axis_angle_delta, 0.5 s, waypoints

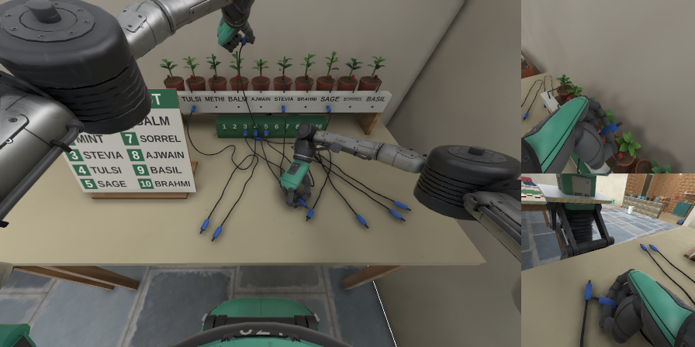R 423 -126 -3, -39 -28 -88, -60 80 0, 2, tips 18 34 106, 19 57 108, 7 44 65, -10 41 58, -21 41 53. L 805 48 324, 57 -42 -70, -52 -85 9, 2, tips 18 -34 107, 19 -56 109, 7 -45 62, -10 -44 56, -22 -42 51. Base. Head 0 43. Camera 136 0 492, 64 0 -77, 0 -100 0

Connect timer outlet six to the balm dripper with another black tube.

right position: -0.1 0.0 1.2; gripper: 0.0; thumb: 0.1 0.5 -0.3; index: 0.1 -0.6 -0.3; middle: 0.0 0.1 -0.2; ring: -0.1 0.1 -0.2; little: 0.0 0.1 -0.2
left position: 0.0 0.0 0.0; gripper: 0.0; thumb: 0.1 -1.3 -0.6; index: 0.2 1.5 -1.0; middle: 0.0 0.0 0.0; ring: 0.0 0.0 0.0; little: 0.0 0.0 0.0
base: 0.0 0.0 0.0
